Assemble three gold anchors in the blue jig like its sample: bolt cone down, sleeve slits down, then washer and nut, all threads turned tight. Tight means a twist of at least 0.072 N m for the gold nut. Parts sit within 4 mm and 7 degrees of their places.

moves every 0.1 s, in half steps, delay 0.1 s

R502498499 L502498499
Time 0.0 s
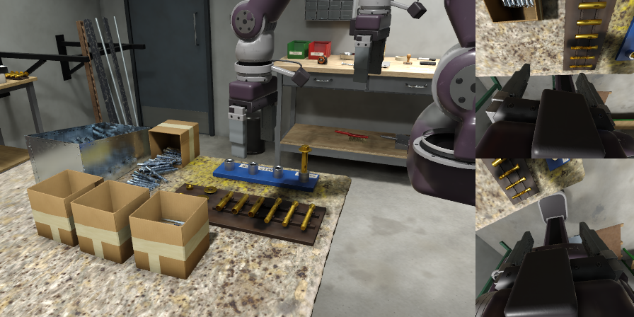C524 R569547467501600500556500583094e628451464 L505570426500600500556500583094e547462403

hold
B500499501
B500497503
B499495505
B499494506
B499494507
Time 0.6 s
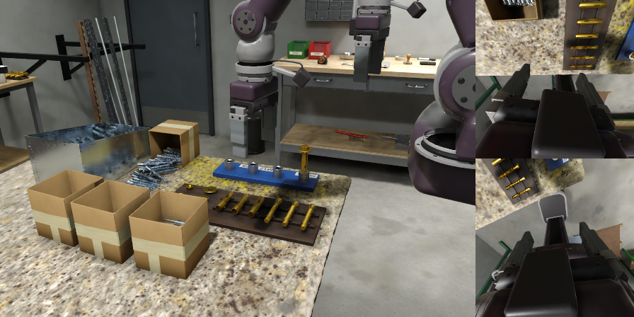C524 R569547467501600500555500584094e628451464 L506570426500600500555500584094e548462403

B499493508
B499492509
B499491510
R503500501 B498490511
B498490511
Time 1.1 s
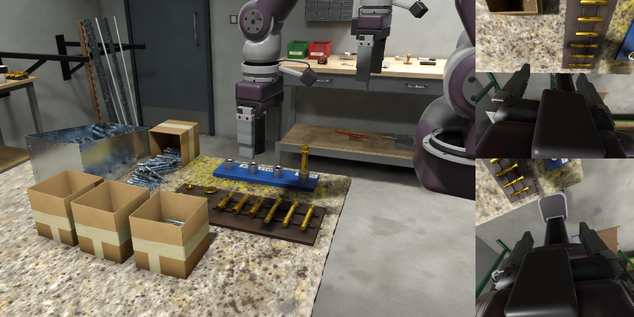C524 R571547469501600500552500585094e630451468 L508570425500600500552500586094e551462404

B499490511
B499490511
B498490510
B498490510
B499491509
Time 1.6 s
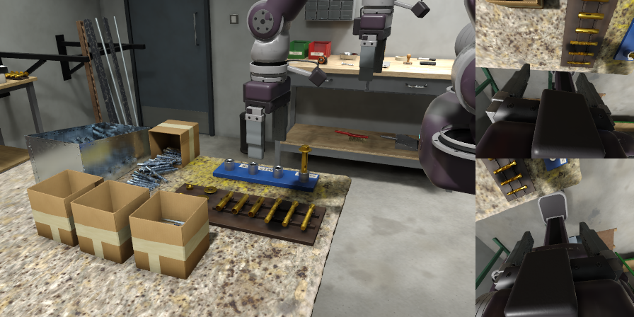C524 R572547471501600500548500587094e631451472 L512570425500600500548500588094e555462405

B499492508
B499493508
B499495507
B500496505
B500496503
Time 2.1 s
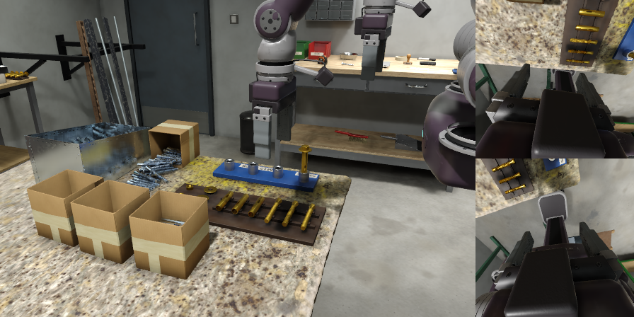C524 R574547473501600500546500589094e632451476 L514570425500600500545500589094e558462406

B500498502
hold
hold
hold
hold
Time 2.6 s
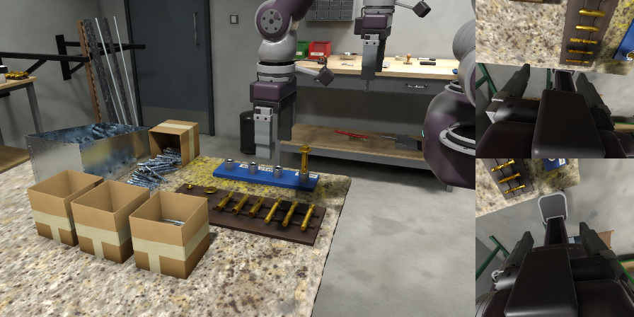C524 R573547473501600500545500589094e632451477 L515570425500600500545500589094e559462407

hold
hold
hold
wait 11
E491500
E472501
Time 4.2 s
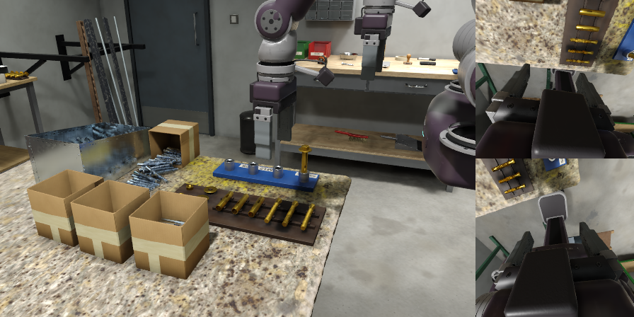C524 R573547473501600500545500589094e632451477 L515570425500600500545500589094e559462407

E444503
E413504
E386505
E364506
E349506
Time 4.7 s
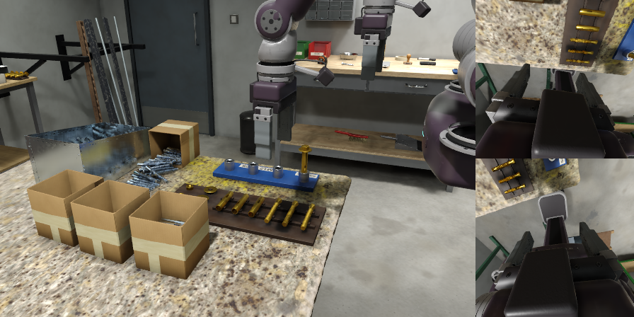C524 R573547473501600500545500589094e632451477 L515570425500600500545500589094e559462407

E341507
E342507
E352507
E367506
E391504
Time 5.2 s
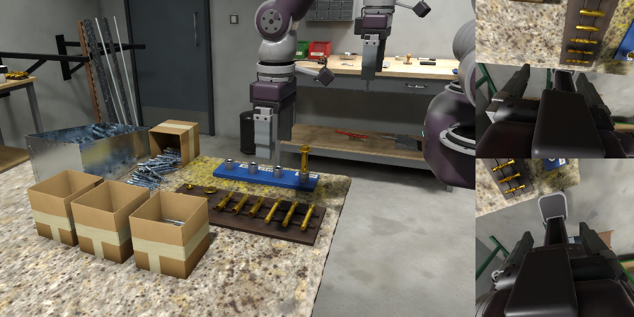C524 R573547473501600500545500589094e632451477 L515570425500600500545500589094e559462407

E419503
E452502
hold
hold
hold
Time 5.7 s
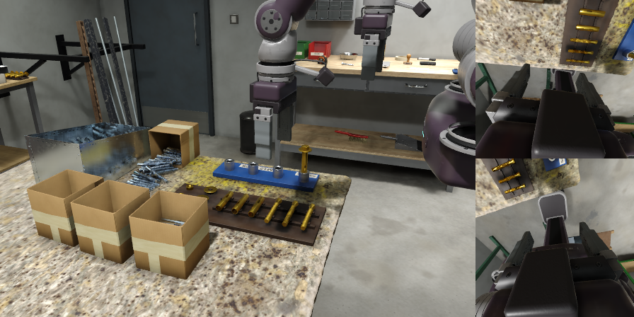C524 R573547473501600500545500589094e632451477 L515570425500600500545500589094e559462407

hold
hold
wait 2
B501496501
B502488502
B504479503
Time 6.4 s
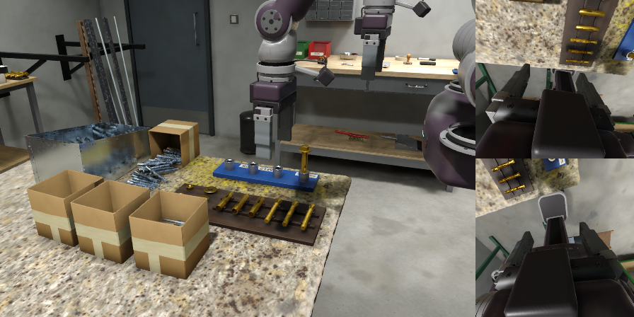C524 R574547473501600500545499589094e632451477 L515570425500600501545499589094e559462407

B505470504
B507462505
B509454506
B510448507
B510442507
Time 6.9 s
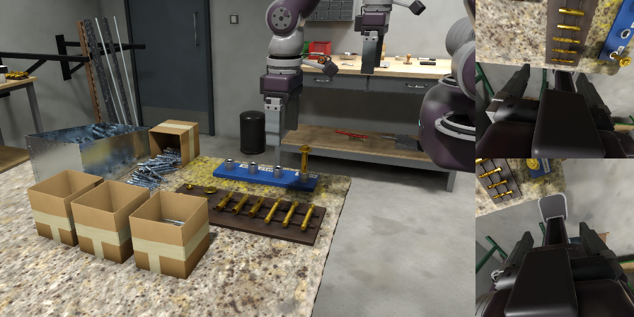C524 R579547492501600500544500590094e637451495 L521570443500600500543500590094e565462424

B511439508
B512436509
B513434509
B513433509
B512434509
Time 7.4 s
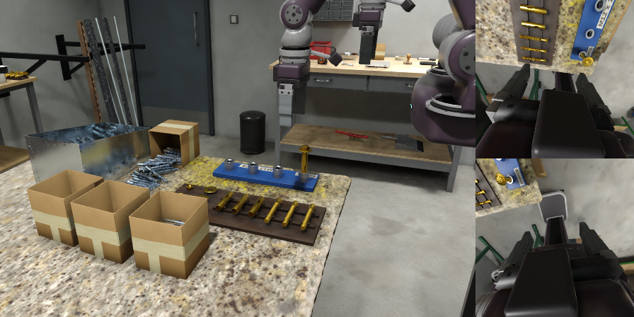C524 R586547525501600500541500591094e644451529 L530570474500600500540500592094e574462455

B512435509
B512438508
B511443507
B509450507
B508456506
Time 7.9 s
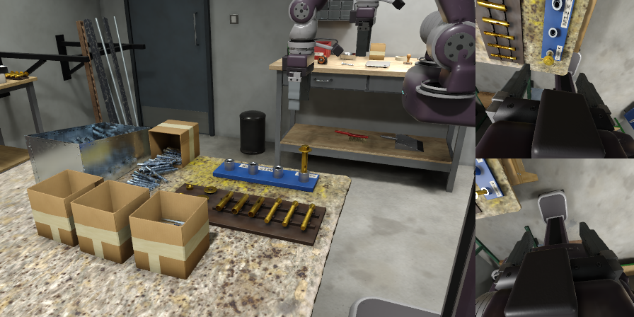C524 R593547558501600500538500593094e650451563 L538570505500600500537500593094e583462487

B507463505
B505472504
B504480503
B502488501
B501496501
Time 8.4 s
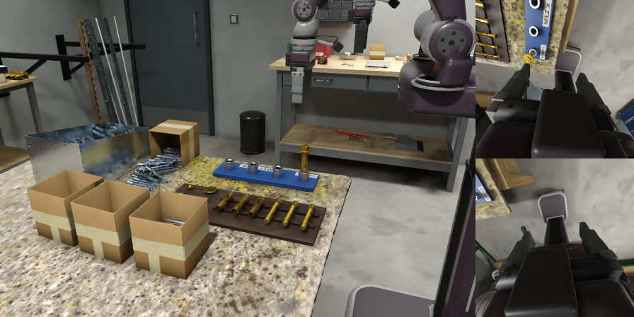C524 R595547573501600500536500593094e653451581 L542570519500600500536500593094e587462504

B502498506
B505496512
B507492519
B510489526
B513486532
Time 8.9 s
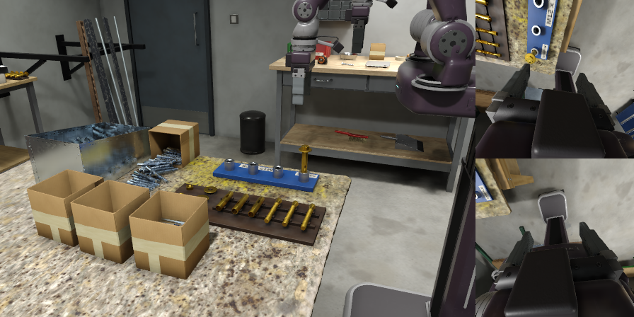C524 R592547572501600500532499595094e651451585 L541570516500600501532499595094e587462506

B515483538
B518481545
B520479550
B522477555
B524475560
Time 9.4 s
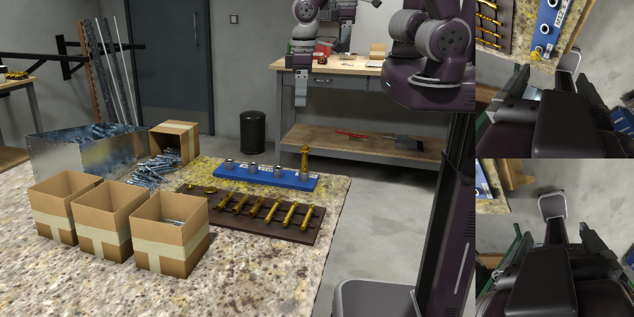C524 R581547575501600500516500599094e637451595 L540570511500600500515500599094e587462507

B527472566
B528471569
B530470572
B531469575
B532468578
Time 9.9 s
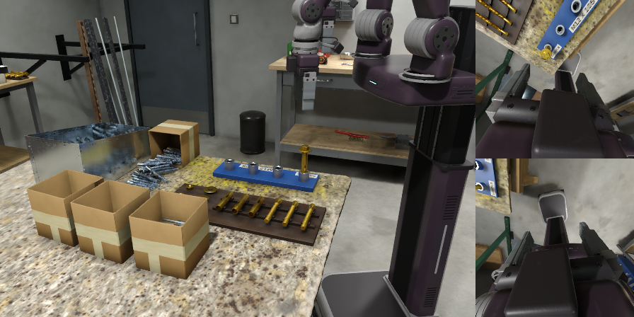C524 R563547574501600500490500599094e613451608 L540570501500600500489500599094e586462510

B533467581
B534466581
B535465584
B534466583
B534466583
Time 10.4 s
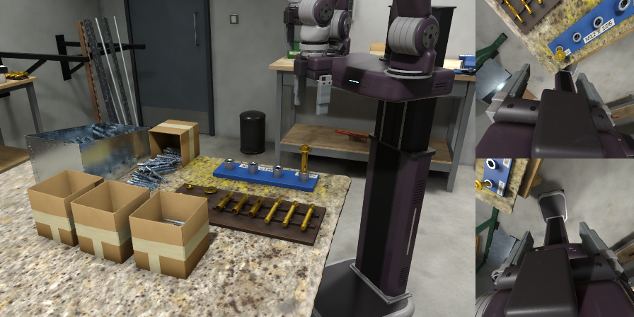C524 R542547566501600501459500591094e580451614 L543570490500600500459500591094e585462513

B534467582
B533467580
B533467579
B532468576
B530470573
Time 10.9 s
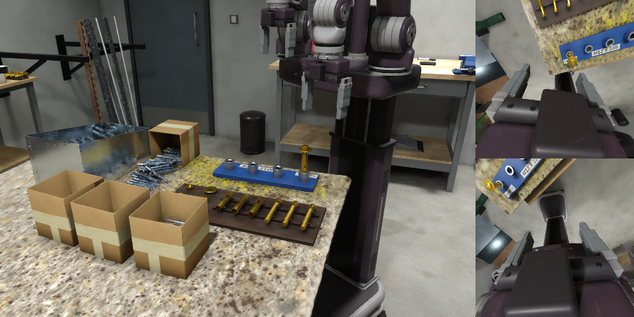C524 R525547552500600501433500574094e546451609 L549570480500600500433500574094e582462515

B528472569
B526473565
B525474562
B523476558
B521478551
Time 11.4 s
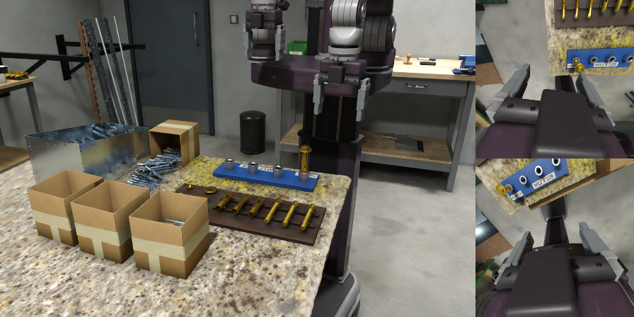C524 R515547537500600501416500555094e520451597 L557570474500600500416500554094e580462516

B519480546
B516483541
B513486534
B511488528
B508491521
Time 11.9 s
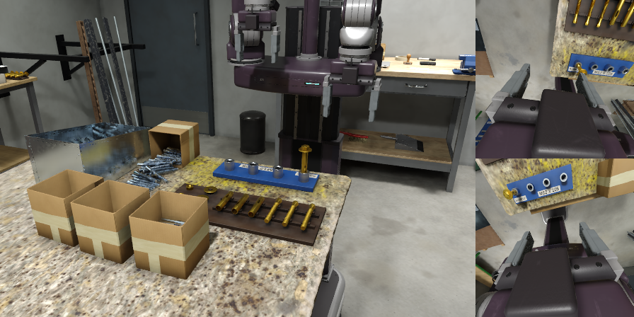C524 R511547527500600501409500541094e505451587 L562570471500600500409500540094e578462516

B505494514
B503497507
hold
hold
hold
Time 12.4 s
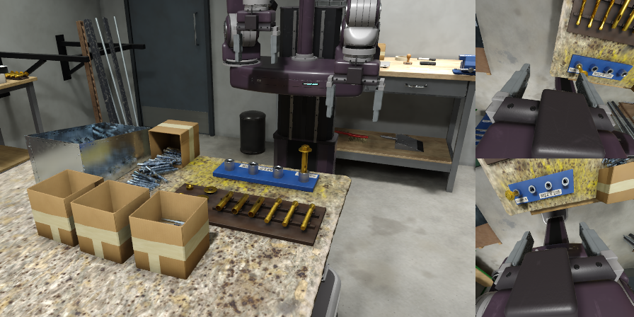C524 R510547525500600501407500538094e501451583 L563570470500600500407500537094e578462516

hold
hold
E501500
E514499
E537498
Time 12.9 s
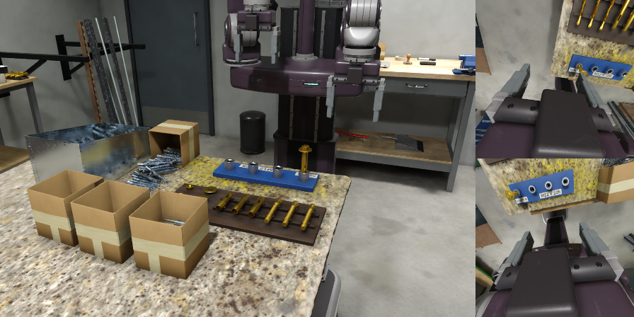C524 R510547525500600501407500538094e501451583 L563570470500600500407500537094e578462516

E568497
E599495
E625494
E644493
E655493
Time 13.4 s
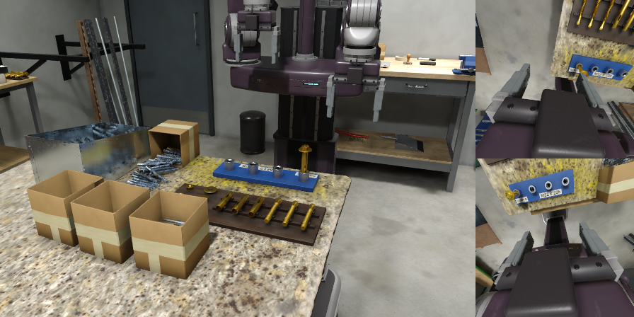C524 R510547525500600501407500538094e501451583 L563570470500600500407500537094e578462516

E656493
E648493
E632494
E607495
E577496
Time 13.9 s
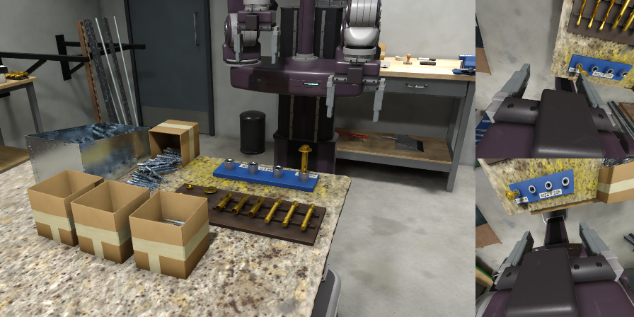C524 R510547525500600501407500538094e501451583 L563570470500600500407500537094e578462516

E545498
hold
hold
hold
hold
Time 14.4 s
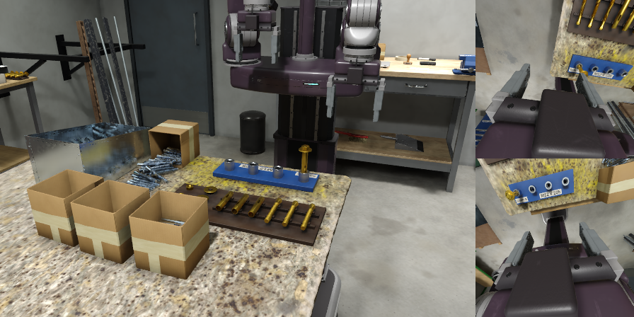C524 R510547525500600501407500538094e501451583 L563570470500600500407500537094e578462516

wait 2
R498506494498500494460 L491506493500500500460
R497516486496500489460 L477518481500500500460
R493532471492500480467 L459542462500500500460
R488546453488498470500 L439570444500500500471
R483556440485498463500 L425608431
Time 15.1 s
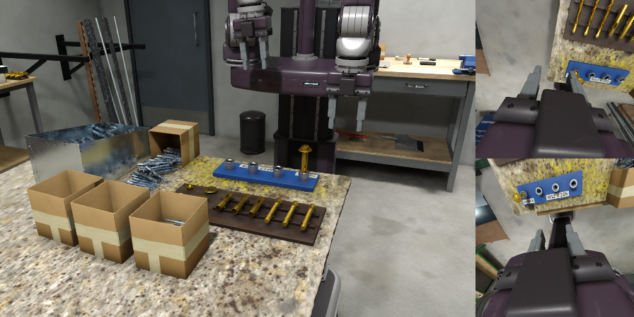C524 R510552520512599497408513537044e501452579 L557577464500600501407500537038e574467510

R479562435481500458500 L419638425498500501500
R478562433479500457500e450540406 L423634430
R478560433479500457500e439550400 L433610440
R479554442480502461500e435560412 L451568459
R483546451482502466500e441566433 L471532477e487534490
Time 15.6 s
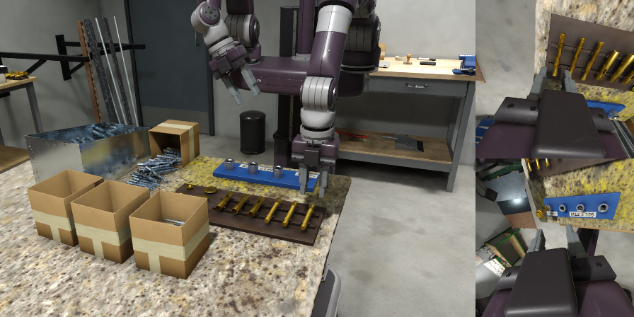C524 R504570502549585482421552532044e490461555 L537609446501600502407500537032e558498488

R489530468487500477500 L487508490
R495516483490500487500
R499506492495502493500
hold
hold
